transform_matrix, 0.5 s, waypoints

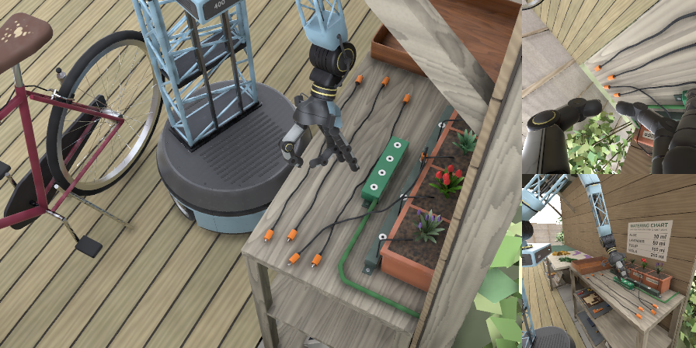R 651 -168 158, 28 -57 -77, 33 82 -47, 21, tips 0 -23 158, 30 125 157, 0 21 160, -30 125 157. Camera 1364 -739 1506, -47 29 -83, 62 78 -8
matrix: -0.898 0.335 0.285 0.651 0.124 0.815 -0.565 -0.168 -0.421 -0.473 -0.774 0.158; gripper: 0.021; thumb: 0.000 -0.023 0.158; index: 0.030 0.125 0.157; middle: 0.000 0.021 0.160; ring: -0.030 0.125 0.157

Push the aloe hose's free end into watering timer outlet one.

matrix: -0.691 0.689 0.220 0.684 0.649 0.725 -0.231 -0.229 -0.318 -0.017 -0.948 0.135; ring: -0.030 0.124 0.157
